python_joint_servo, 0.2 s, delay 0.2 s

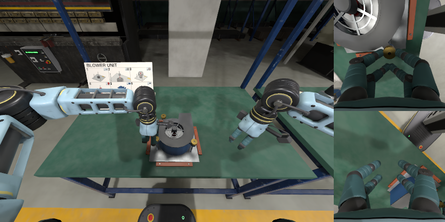R joints 85 80 -77 131 -85 97 104, 359 -289 154, -1 0 -100, -60 80 0, 35, tips 18 -26 131, 19 26 131, -19 25 131, -19 -25 131. L joints 97 33 -98 115 -87 84 -105, 391 66 109, 0 0 -100, -99 10 0, 18, tips 21 17 129, 19 -17 130, -19 -4 131, -19 5 130. Torso joints 699. Base. Head 0 46. Camera 134 -1 550, 70 0 -72, 0 -100 0
right.servo_j([1.478, 1.403, -1.336, 2.279, -1.489, 1.696, 1.808])
right.gripper.move(0.035)
right.move_thumb(0.018, -0.026, 0.131)
right.move_index(0.019, 0.026, 0.131)
right.move_middle(-0.019, 0.025, 0.131)
right.move_ring(-0.019, -0.025, 0.131)
left.servo_j([1.695, 0.572, -1.715, 2.001, -1.512, 1.460, -1.827])
left.gripper.move(0.018)
left.move_thumb(0.021, 0.017, 0.129)
left.move_index(0.019, -0.017, 0.130)
left.move_middle(-0.019, -0.004, 0.131)
left.move_ring(-0.019, 0.005, 0.130)
torso.move(0.699)
base.move(0.000, 0.000, 0.000)
head.move(0.000, 0.800)

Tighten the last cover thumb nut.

right.servo_j([1.477, 1.396, -1.337, 2.280, -1.492, 1.696, 1.815])
left.servo_j([1.699, 0.572, -1.721, 1.987, -1.508, 1.452, -2.050])
left.gripper.move(0.001)
left.move_thumb(0.019, -0.012, 0.114)
left.move_index(0.022, 0.026, 0.098)
left.move_middle(-0.019, 0.038, 0.092)
left.move_ring(-0.019, -0.037, 0.093)
torso.move(0.700)
